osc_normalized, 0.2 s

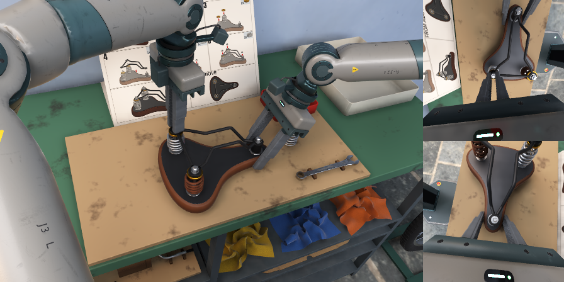R 578 -142 34, 0 42 -91, 100 0 0, 54. L 639 29 130, 0 0 -100, -98 -18 0, 12. Base. Camera 109 207 676, 61 -31 -73, -38 -92 8

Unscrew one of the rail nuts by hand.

[0.000, 0.000, 0.000, 0.000, 0.000, 0.000, 0.31, 0.000, 0.000, 0.000, -0.009, 0.000, 0.628, 1.00, 0.000, 0.000, 0.000]
